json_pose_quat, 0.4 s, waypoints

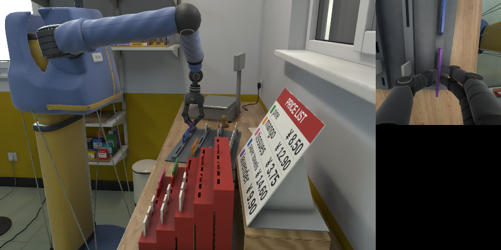R 565 207 73, -7 0 -100, -100 -2 7, 0, tips 0 -11 176, 15 12 177, -15 11 178. Base. Camera 950 -1421 586, -23 92 -30, 97 24 -1
{"arm": {"position": [0.565, 0.207, 0.073], "rotation": [0.023, 0.713, -0.701, -0.026], "gripper": 0.000, "thumb": [0.000, -0.011, 0.176], "index": [0.015, 0.012, 0.177], "middle": [-0.015, 0.011, 0.178]}, "base": [0.000, 0.000, 0.000]}

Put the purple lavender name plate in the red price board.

{"arm": {"position": [0.567, 0.202, 0.109], "rotation": [0.022, 0.705, -0.708, -0.026], "thumb": [0.000, 0.014, 0.163], "index": [0.015, -0.007, 0.169], "middle": [-0.015, -0.010, 0.168]}}
